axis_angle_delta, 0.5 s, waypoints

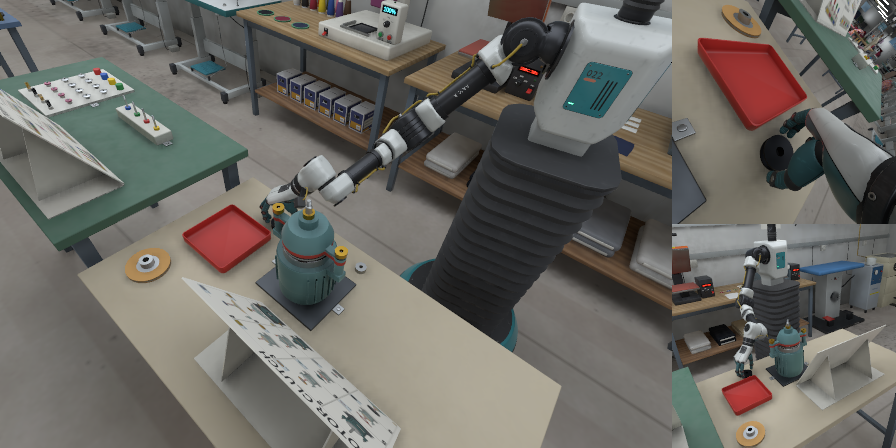R 420 -624 27, 0 0 -100, 26 -96 0, 64, tips 15 7 124, 23 85 125, 6 86 126, -10 41 60, -22 40 54. Base. Camera 1012 -185 770, -64 -28 -71, -47 88 8

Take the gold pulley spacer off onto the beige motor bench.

position: 4.1 1.2 12.0; rotation: -0.01 -0.01 1.00 18.2; gripper: 3.6; thumb: 0.0 1.3 0.0; index: 0.0 -1.4 0.0; middle: 0.0 -1.6 0.0; ring: 0.0 -0.1 0.5; little: 0.1 -0.1 0.6
base: 0.0 0.0 0.0
